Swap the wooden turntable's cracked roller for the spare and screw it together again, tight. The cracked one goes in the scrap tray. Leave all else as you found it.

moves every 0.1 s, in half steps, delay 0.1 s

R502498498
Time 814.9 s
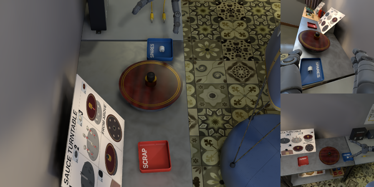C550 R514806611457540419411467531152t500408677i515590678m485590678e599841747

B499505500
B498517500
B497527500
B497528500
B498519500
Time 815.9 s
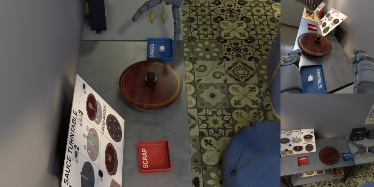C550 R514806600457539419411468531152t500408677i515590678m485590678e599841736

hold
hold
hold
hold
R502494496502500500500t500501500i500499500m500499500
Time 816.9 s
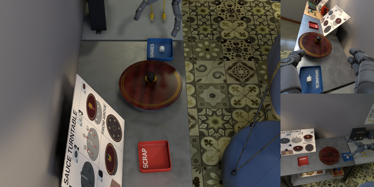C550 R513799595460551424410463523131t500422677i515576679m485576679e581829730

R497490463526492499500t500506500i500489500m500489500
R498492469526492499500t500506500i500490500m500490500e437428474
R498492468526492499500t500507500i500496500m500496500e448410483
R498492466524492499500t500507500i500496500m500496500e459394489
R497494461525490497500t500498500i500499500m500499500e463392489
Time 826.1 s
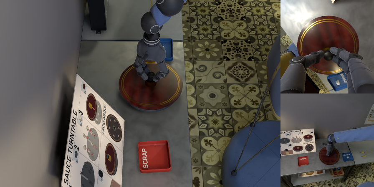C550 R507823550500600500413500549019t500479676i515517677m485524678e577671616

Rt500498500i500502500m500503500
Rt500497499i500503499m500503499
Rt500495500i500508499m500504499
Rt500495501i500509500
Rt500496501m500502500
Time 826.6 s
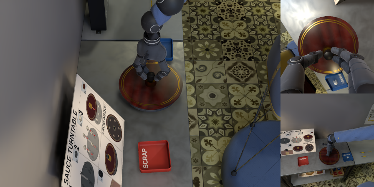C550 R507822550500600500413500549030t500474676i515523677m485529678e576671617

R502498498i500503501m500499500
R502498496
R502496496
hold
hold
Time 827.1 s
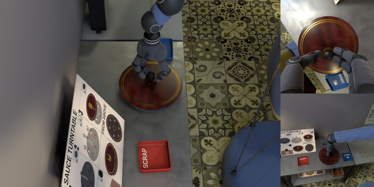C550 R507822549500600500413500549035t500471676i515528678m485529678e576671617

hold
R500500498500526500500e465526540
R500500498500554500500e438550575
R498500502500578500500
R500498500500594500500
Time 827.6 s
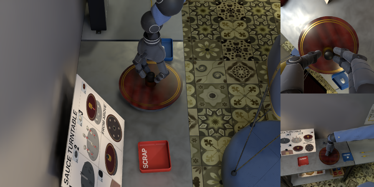C550 R507822550500600500436500577035t500471676i515528678m485529678e568678628

R502496496502600500500
R502498498502600500500
R500500500500600500500
R498500500500602500500
R500498500500602498500e473532521
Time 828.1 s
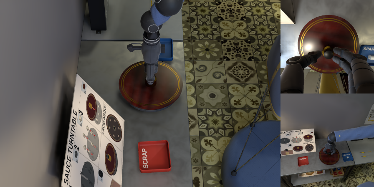C550 R507822550500600500526500597035t500471676i515528678m485529678e560687638

R500498498500600500500
R502498498502600500500
R502498500502602500500
R500498500500602500500e475532519
R500498500500600500500
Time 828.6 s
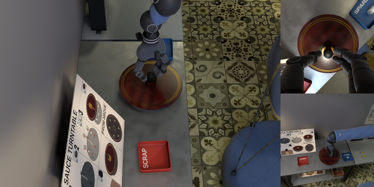C550 R506822550500600500594500534035t500471676i515528678m485529678e553695644

R502498500500596500500
R502500500500592498500e480530514
R502500500502588498500
R502498498502584500500e490514503
R502498498500588500500e491514507
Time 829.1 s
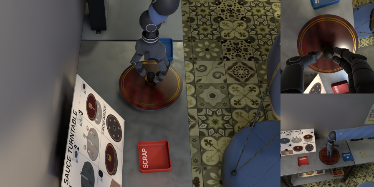C550 R506822551500600500587500451035t500471676i515528678m485529678e549701647

R504496501500594500500
R504498501500596500500e482530512
R504500499500596500500
R504498497500598500500e483530508
R504498499502598500500
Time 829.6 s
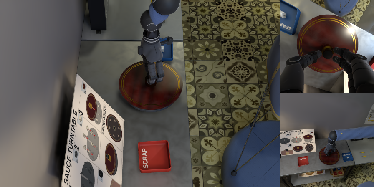C550 R507822551500600500516500401035t500471676i515528678m485529678e545708651

R504498499500598500500
R502498498500596500500e483528508
R502500498500596498500t500502500i500497500m500498500e488520502
R505498495500590500500t500505500i500495500m500495500e507486491
R505498495500582500500i500495500e522460485
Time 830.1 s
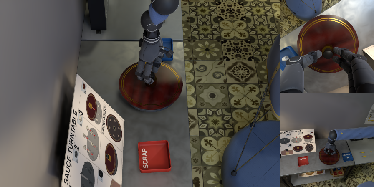C550 R507822551500600500432500427031t500473676i515526678m485527678e543711652

R502494496500552500500t500505500i500495500m500495500
R502496498500520500500t500505500i500495500m500495500e504492499
R500500500t500501500i500495500m500500501
Ri500499500m500499500
Rt500510496i500493497m500493497
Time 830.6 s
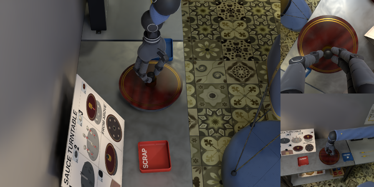C550 R508822551500600500417500445023t500476676i515521678m485523678e546707650

Rt500521491i500485494m500484494
R502500498500498500500t500527488i500480492m500480492
R502498498500478500500t500527488i500480492m500480492
R500498500500452500500t500528487i500478491m500478492
R500498500500430500500e511482493
R500498500500412502500
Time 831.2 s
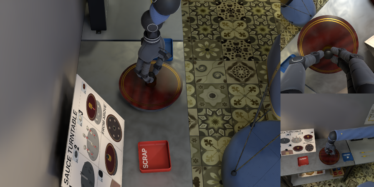C550 R508822551500600500438500421019t500479676i515519677m485521677e547705650

R500498500500404502500e516474486
R498498500500402500500
R498498498502402500500e516472482
R498498498500402500500
R498498498500402500500e518472482
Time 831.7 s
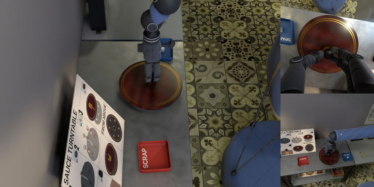C550 R507822552500600500525500403019t500479676i515519677m485521678e552697646

R498498498500404502500
R501498496500404502500e521472478
R499498496500400502500
R499496496500398500500e522472472
R501496496500398500500
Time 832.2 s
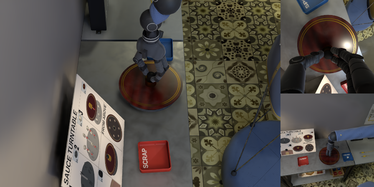C550 R506822551501600500593499462019t500479676i515519678m485521678e558689640

R501496494500400502500
R501496494500400502500e522472471
R501496496500398502500
R503498494500398502500e525472465
R503496494500398502500
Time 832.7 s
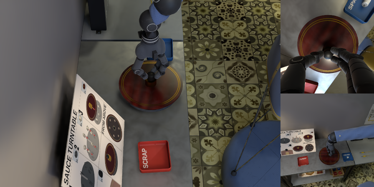C550 R506822551500600500584500554019t500479676i515519677m485521678e565681632

R503496494500398502500
R502496496500398502500e525478465
R502496496500400500500
R504496497500398500500
R504496497500398502500e527478463
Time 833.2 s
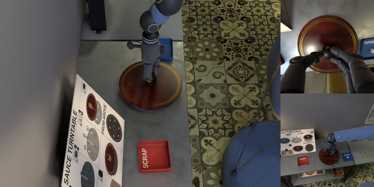C550 R507822550501600501504499600019t500479676i515519678m485521678e573674622

R504496497498398502500
R504496499500398500500m500477491e527482459
R504496499500402500500e518488470
R504496499500410500500e491506511
R502496498498428500500t500518492i500485494m500485494e468520544
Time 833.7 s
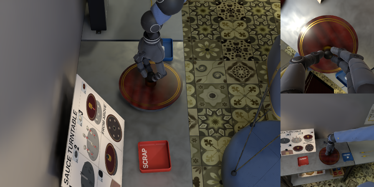C550 R507822550500600501422499563019t500479676i515520678m485522678e578670615

R502494498498460500500t500504499i500496499m500496499e470520543
Rt500499500i500501500m500501500e480516528
Rt500498500i500502500m500502500
Rt500497500i500503500m500503500
Rt500496500i500506500m500505500
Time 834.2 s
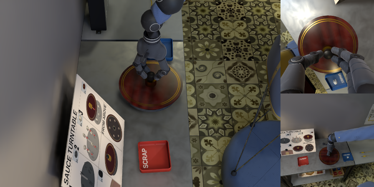C550 R507821550500600500413500548025t500476676i515522678m485525678e574673622

R500498498t500495500i500506500
Rm500504500
R502498498500518500500m500501500e474520527
R502498498500544500500e460532545
R500500500500570500500
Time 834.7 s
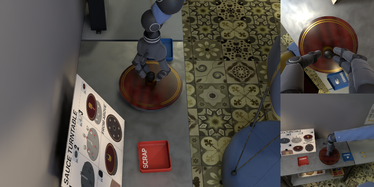C550 R507821550500600500421500561035t500471676i515528678m485529678e570676627

R498500498502590500500
R500500498502600500500
R500500498500602500500
R500498498500602500500e470532526
R500498498500602500500
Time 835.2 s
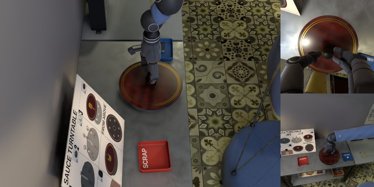C550 R507821550500600500501500600035t500471676i515528678m485529678e562684636

R500500498500602500500
R500500498500602498500e471532521
R498498498500602498500
R500498498502600500500
R502500500502600500500e475534519
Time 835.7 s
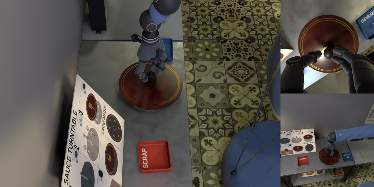C550 R506821550500600500582500557035t500471676i515528678m485529678e555692642

R502500500500600500500
R502500500500598500500e478532517
R502500500500598500500
R502498498500598498500
R502498500500596498500e485522508
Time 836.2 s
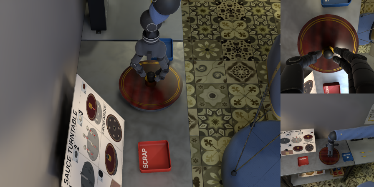C550 R506821551500600499595500467035t500471676i515528678m485529678e549701648

R502500500502590500500e494508501
R504498499502584500500
R504498499500586500500e485526510
R502500500500592500500
R504500501500594500500e483530510
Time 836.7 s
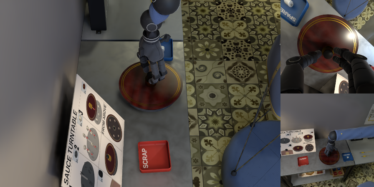C550 R507822551500600500538500408035t500471676i515528678m485529678e547706650

R504498499500596500500
R504498497500598498500e483530508
R502500496500598498500
R502500496500596500500e485528508
R504500499500592500500t500504501i500495500m500495500e500500500
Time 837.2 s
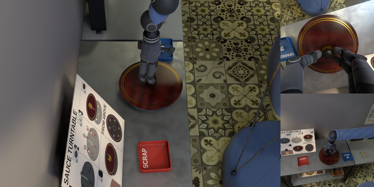C550 R507822551500600500450500413035t500471676i515528678m485529678e543713653

R504496497500586500500e520460484
R504496497500562500500t500504500i500495500m500495500e520462484
R502496496500528500500t500506500i500495500m500495500
R500500500500508500500t500506500i500495500m500495500
Rt500501500i500495500m500499500
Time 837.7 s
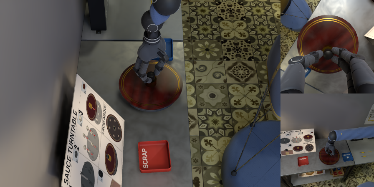C550 R507822551500600500417500445023t500476677i515522678m485523679e546707650

Rt500506497i500496498m500495498
Rt500518492i500487495m500487495
Rt500528486i500479491m500479491
R502498498500484500500t500530486i500477491m500477491
R500496498500460500500i500477491m500478491
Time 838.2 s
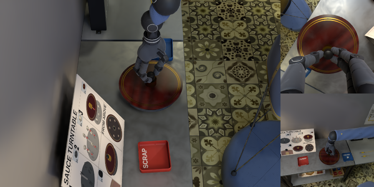C550 R508822551500600500419500441019t500479676i515521678m485521677e546707651

R500496498500436502500e511482493
R500496498500416502500
R500494500500406500500e516474488
R500496500500402500500
R500494498500402502500e518472486
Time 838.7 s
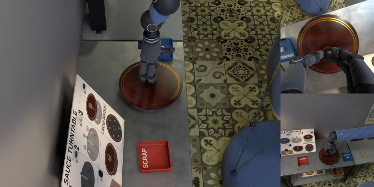C550 R507822552500600500483500401019t500479676i515520678m485520677e550701648

R502494498500402502500
R502494498500402502500e518472482
R502494498500402500500
R502494498502404500500e519472478
R502494498500402502500
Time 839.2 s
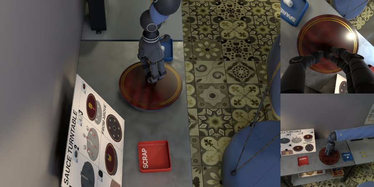C550 R506822551500600500568500427019t500479676i515520678m485520677e555692643

R502494498500400502500e523470477
R502494498500398500500
R502494498502398500500e522472471
R502494498500398500500e524472471
R502494498500400500500
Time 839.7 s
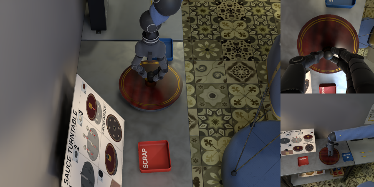C550 R506822551500600500599500513019t500478676i515520678m485520677e562684636

R502494500500398502500e524472471
R502494500500398502500
R502494500500398500500e526474467
R502494500500398500500
R502494500500400502500
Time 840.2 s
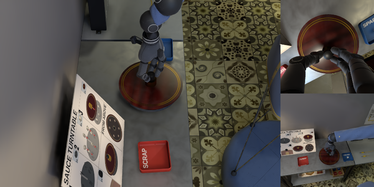C550 R507822550500600500545500589019t500478676i515520678m485520677e569677627

R502494500500400502500e527476463
R502494500500398502500
R502494500500398502500
R502494500502398500500e528482455
R502494500502400500500
